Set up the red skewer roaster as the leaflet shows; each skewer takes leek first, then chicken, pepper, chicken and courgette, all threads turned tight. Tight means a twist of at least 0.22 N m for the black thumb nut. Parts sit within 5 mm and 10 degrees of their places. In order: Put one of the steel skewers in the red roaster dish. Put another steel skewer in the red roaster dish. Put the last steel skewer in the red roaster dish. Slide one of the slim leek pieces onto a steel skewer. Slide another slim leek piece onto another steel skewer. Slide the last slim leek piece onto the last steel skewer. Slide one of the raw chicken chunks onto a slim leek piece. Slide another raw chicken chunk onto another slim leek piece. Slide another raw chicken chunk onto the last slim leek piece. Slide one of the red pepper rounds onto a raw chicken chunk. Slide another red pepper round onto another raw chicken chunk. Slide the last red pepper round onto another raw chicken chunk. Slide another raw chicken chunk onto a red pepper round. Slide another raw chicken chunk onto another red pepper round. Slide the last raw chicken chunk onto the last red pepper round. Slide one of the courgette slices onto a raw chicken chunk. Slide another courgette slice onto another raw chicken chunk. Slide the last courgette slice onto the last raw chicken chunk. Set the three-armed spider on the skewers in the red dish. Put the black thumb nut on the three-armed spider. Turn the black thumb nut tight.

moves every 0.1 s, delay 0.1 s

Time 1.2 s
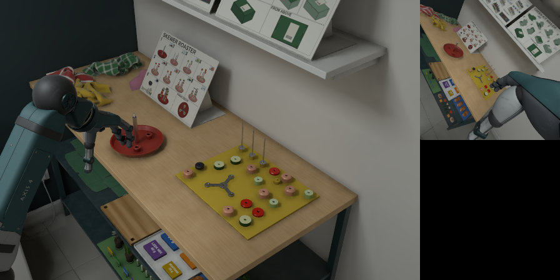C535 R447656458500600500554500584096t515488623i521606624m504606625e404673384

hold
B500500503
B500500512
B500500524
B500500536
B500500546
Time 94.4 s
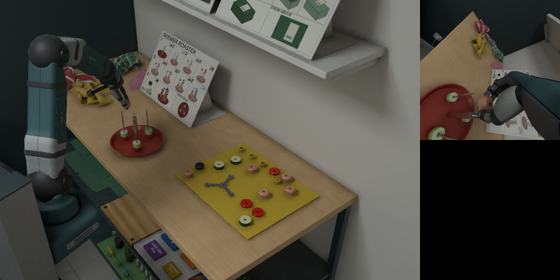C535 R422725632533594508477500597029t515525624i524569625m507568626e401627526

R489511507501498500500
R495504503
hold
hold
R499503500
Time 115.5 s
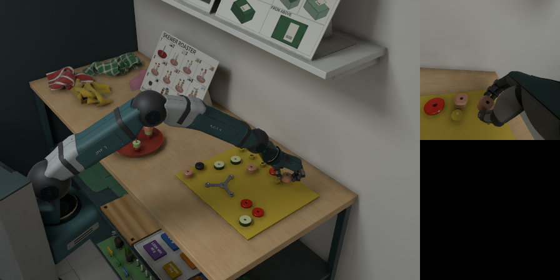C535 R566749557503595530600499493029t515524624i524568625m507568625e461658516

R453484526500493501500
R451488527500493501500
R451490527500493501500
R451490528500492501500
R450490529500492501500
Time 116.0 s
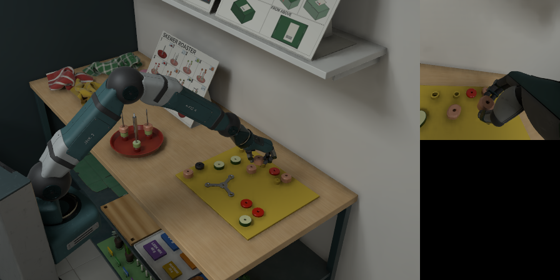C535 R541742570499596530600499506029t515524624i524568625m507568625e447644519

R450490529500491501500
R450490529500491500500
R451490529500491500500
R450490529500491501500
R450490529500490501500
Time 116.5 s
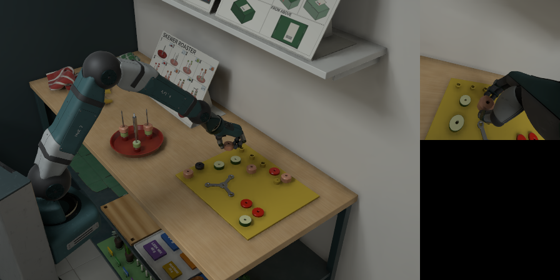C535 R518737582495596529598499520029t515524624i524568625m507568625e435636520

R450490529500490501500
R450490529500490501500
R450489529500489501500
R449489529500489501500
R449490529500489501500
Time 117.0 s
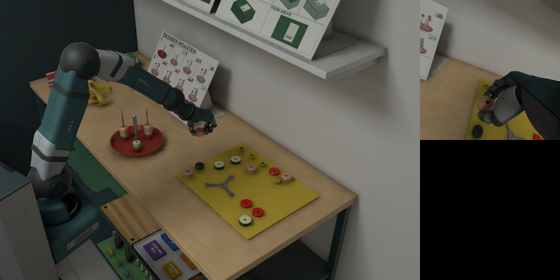C535 R490731597489596527592500539029t515524624i524568625m507568625e420629520

R450490530500489500500
R450490530500488500500
R449490529500488501500
R447490527500488501500
R446492523500488501500
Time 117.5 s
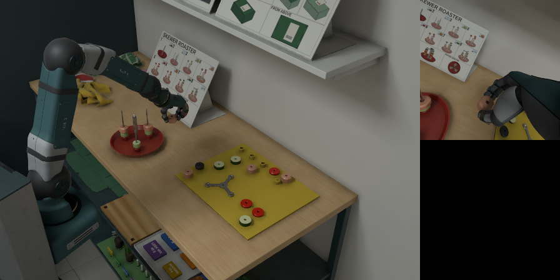C535 R464726611484596524582500557029t515524624i524568625m507568625e411626519

R444494517500489501500
R444498511500489501500
R445502506501489500500
R454507503501491500500
R469513502500494501500
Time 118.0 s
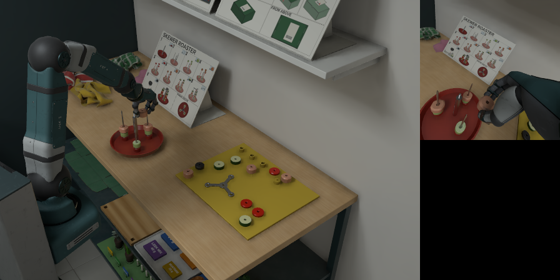C535 R440725615480596521570499571029t515524624i524568625m507568625e404625516

R482513502
R492508501
R497502500
hold
hold
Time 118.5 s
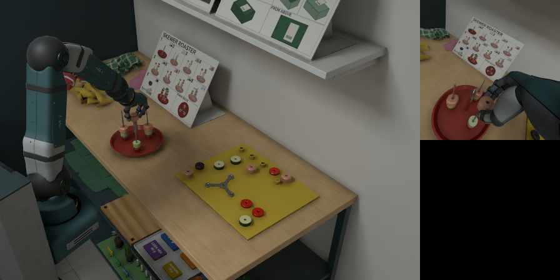C535 R434729616478596520568500573029t515524624i524568625m507568625e403625518

hold
R499502501500499500500
R499505501
R500509501
R500513500
R500522500
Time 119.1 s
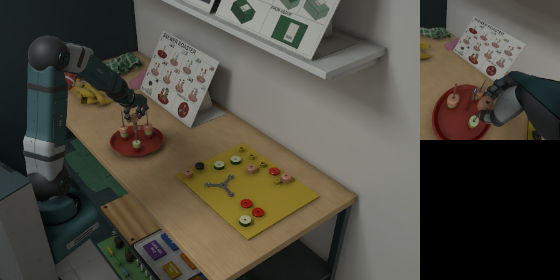C535 R433731616478596520567500574029t515524624i524568625m507568625e404625519

R501531500
R501539500
R500541500
R500535499
R500525499t500504500m500498500
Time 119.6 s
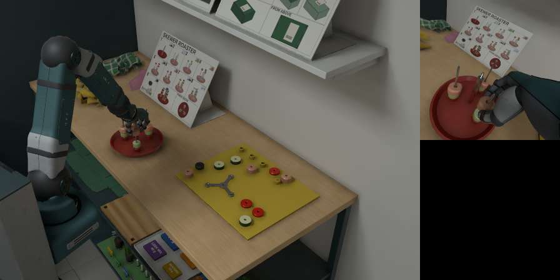C535 R433748616478596520567500574029t515524624i524568625m507568625e408630530

R501513499t500501500i500499500m500499500
R501504500t500499500i500501500m500501500
Rt500497500i500504500m500503500
Rt500495500i500506500m500505500
R500500500500500500500t500493500i500508500m500508500
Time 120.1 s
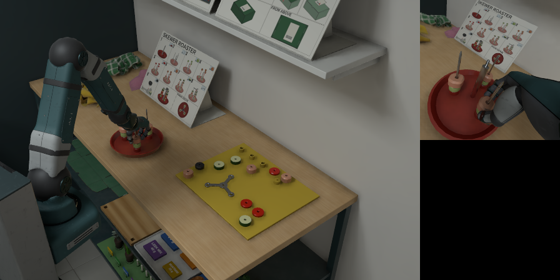C535 R434755616478596520567500574033t515522624i524569626m507570625e410633535

Rt500496500
hold
hold
hold
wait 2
R500486500
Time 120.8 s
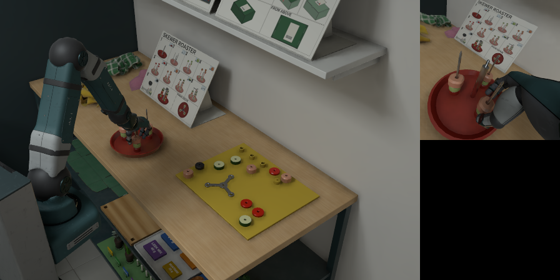C535 R434755616478596520567500574046t515516624i524577626m507577625e410633535

R500471500
R500456499
R501449499
R507447497499501499500
R516453494t500499500
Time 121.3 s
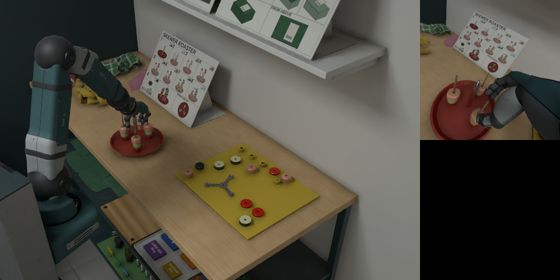C535 R435733615479596520568500574046t515516624i524577626m507578625e404626520

R529472489498503497500
R540491485497504496500i500501500m500501500
R546503481496505496500
R547507477497505496500
R546509471497506496500
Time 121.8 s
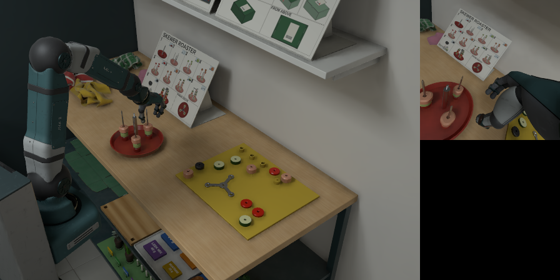C535 R454727607486598517573499568048t515516624i524578626m507578625e407625515

R545510466497508497500
R544510463498509498500
R544510461498509498500
R544510460497509498500
R543510461497509498500
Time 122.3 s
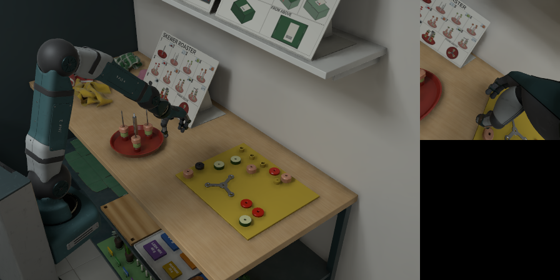C535 R476732589492599514582499557048t515516624i524578626m507578625e412625513

R543510461497509498500
R543510460497509498500
R544511460497509498500
R544510460497509498500
R544510460497508498500
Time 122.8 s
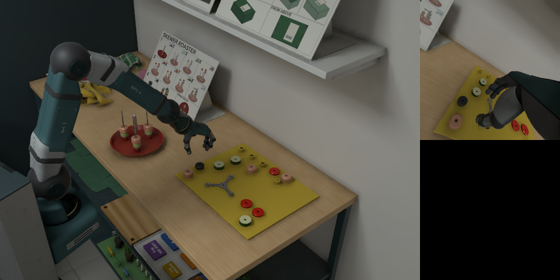C535 R498738570496599510590499543048t515516624i524578626m507578625e421627512

R543510460497508498500
R543510460497508498500
R543510460497508499500
R543510460497507499500
R543510460497507499500
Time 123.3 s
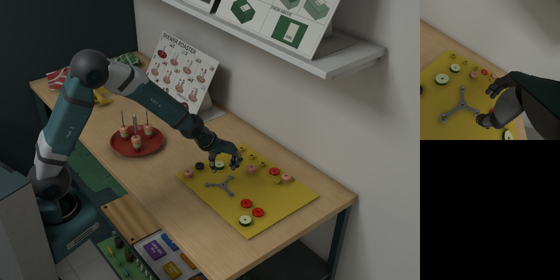C535 R520743550499600506595499530048t515516624i524578626m507578625e433632510

R542510460497506499500
R541511461497506499500
R539516463497505499500
R534522468498504499500
R523526478498503499500
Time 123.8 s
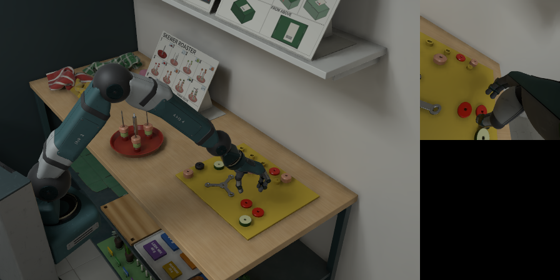C535 R540750532500600501598500521048t515516624i524578626m507578625e447641507

R512524488
R504516495
R501506498
hold
hold
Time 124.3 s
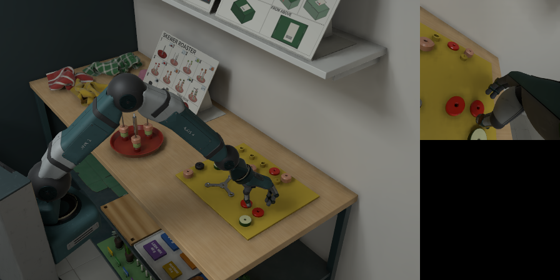C535 R543757529500600500598500520048t515516624i524578626m507578625e452645506

R501510500
R501520500
R501524500
R501520500
R500511500
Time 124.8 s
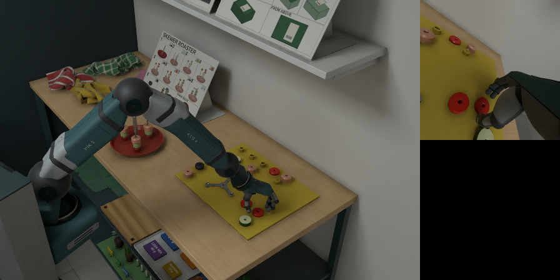C535 R544765529500600500598500520048t515516624i524578626m507578625e455648507

R500504500
hold
Rt501505500i500495500m500495500
hold
Ri500495500m500495500
Rt500504500i500494500m500495500
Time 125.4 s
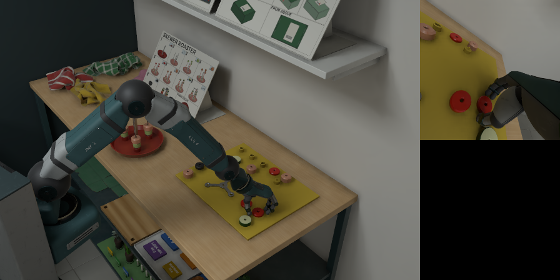C535 R544766529501600500598499520042t515518624i524575626m507575625e457650507

Rt500504500i500494500m500495500
Rt500504500i500494500m500495500
Rt500499500i500494500m500495500
Rt500502500i500498500m500499500
Rt500505499i499498499m500500499
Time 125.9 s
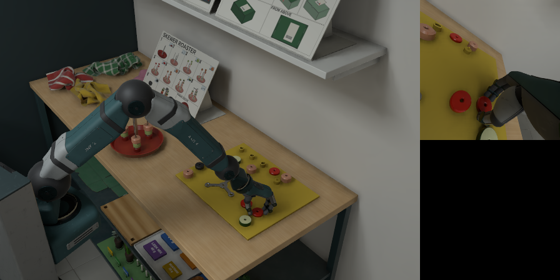C535 R544766529501600500598499519034t515520625i524568626m507568626e457650507

hold
Rt501506499i499497499m500498499
hold
hold
R500493499
R499483500
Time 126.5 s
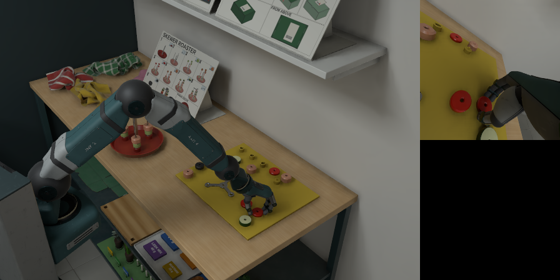C535 R544766529500600500598500520033t515521624i524568625m507568625e456649507

R496470503
R491462507500498500500
R481463517500496500500
R470471527500494501500
R463480534500492501500
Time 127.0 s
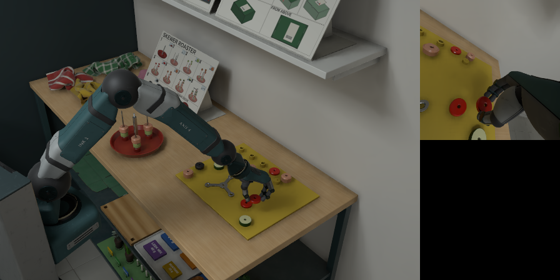C535 R540752532501600500597499522032t515521624i524568625m507568625e447641507

R461486537500491500500
R459488538500490500500
R459489538500490501500
R459489539500490501500
R459489539500489501500
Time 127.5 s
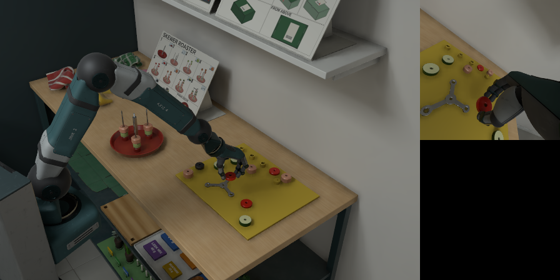C535 R519743550501600500593499538032t515521624i524568625m507568625e433632511

R458489539500489500500
R458489539500488500500
R457489540500488501500
R457489540500488501500
R458489540501488501500
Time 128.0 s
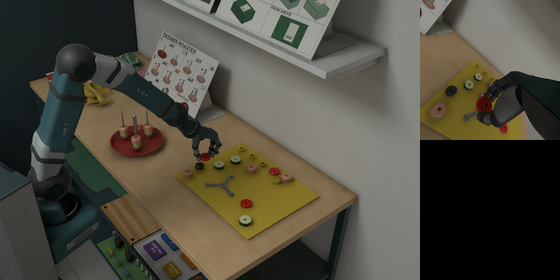C535 R498738569501600500583500556032t515521624i524568625m507568625e421627513

R458489540501488500500
R457489540500487501500
R457489540500487501500
R457488540501488501500
R456489540501488501500
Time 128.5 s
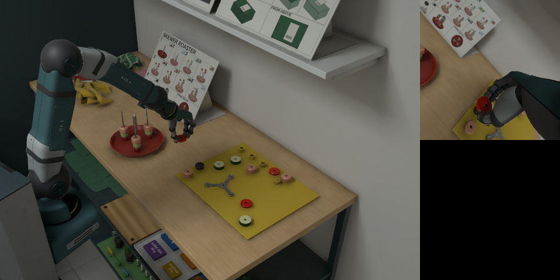C535 R477732588501600500568500573032t515521624i524568625m507568625e412625514

R456489540500487500500t500506499m500499500
R456489540500487500500
R456491539500488501500
R454493538501488501500
R453496537501488500500
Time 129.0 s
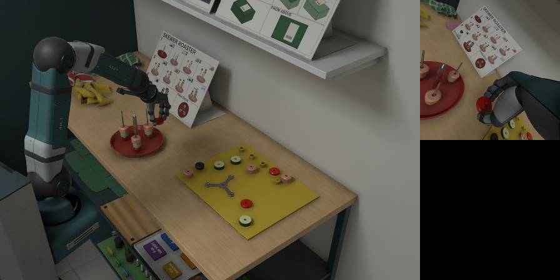C535 R454726609500600499548500588032t515521624i524568625m507568625e407625518

R452498536501488500500
R452500535500488501500
R451501535500489501500
R453503533500489501500
R457505530501490500500
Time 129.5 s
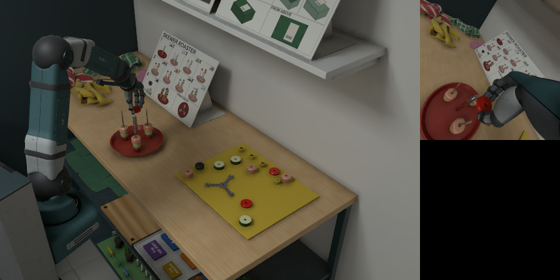C535 R430725627500600500529500596032t515521624i524568625m507568625e403628527

R469510522501493500500
R481515514
R490511507500499501500
hold
hold
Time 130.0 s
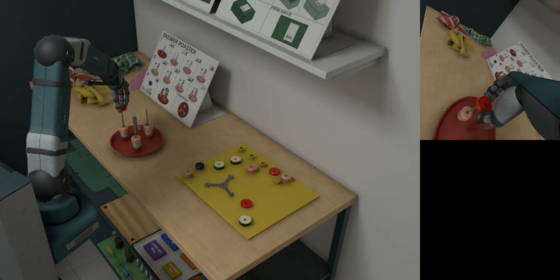C535 R419730635500600500520500598032t515521624i524568625m507568625e402630533

R499500500501500500500
R500500500
hold
hold
R500503500
R501506500
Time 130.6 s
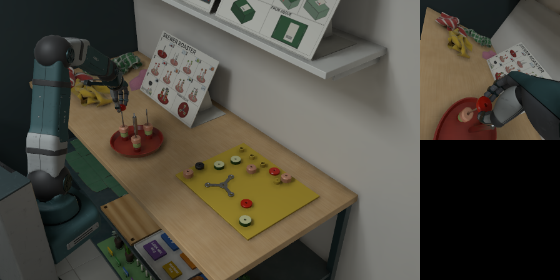C535 R419730635500600500520500598032t515521624i524568625m507568625e402631533

R501509500
R501512500
R500518500
R500524500
R500528500
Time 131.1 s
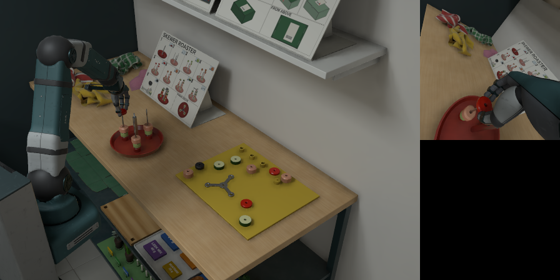C535 R419737635500600500520500598032t515521624i524568625m507568625e403633537

R500529500
R500525500
R500518500t501504500i500498500
R500509499t500501500i500499500m500499500
Rt500499500i500501500m500501500
